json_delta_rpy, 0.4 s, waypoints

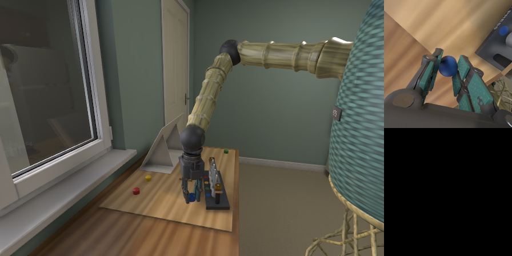R 586 -33 110, 0 0 -100, -77 -64 0, 29. Base. Camera 331 539 563, 39 -88 -28, -91 -41 1

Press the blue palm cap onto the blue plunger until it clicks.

{"arm": {"position": {"x": -24.4, "y": -65.5, "z": 54.7}, "rotation": {"roll": -0.1, "pitch": -0.1, "yaw": -9.1}, "grip": 0.17}}
